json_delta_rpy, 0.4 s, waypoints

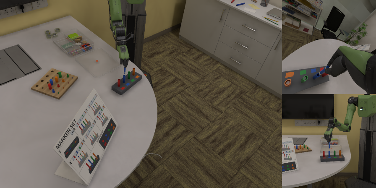R 613 -110 190, 0 0 -100, 99 14 0, 0, tips 15 37 124, 16 58 125, 7 45 63, -10 43 56. Base. Camera 1941 -255 1247, -70 15 -70, 12 99 8

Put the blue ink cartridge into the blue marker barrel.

{"arm": {"position": {"x": -4.0, "y": -2.3, "z": -26.3}, "rotation": {"roll": 1.8, "pitch": -3.2, "yaw": -3.1}, "thumb": {"thumb_x": 1.7, "thumb_y": 13.1, "thumb_z": -4.4}, "index": {"index_x": 2.0, "index_y": -12.1, "index_z": -4.7}, "middle": {"middle_x": 0.0, "middle_y": 0.0, "middle_z": -0.1}, "ring": {"ring_x": 0.0, "ring_y": 0.1, "ring_z": 0.0}}, "base": {"forward": 0.1, "left": 0.0, "turn_left": 0.0}}
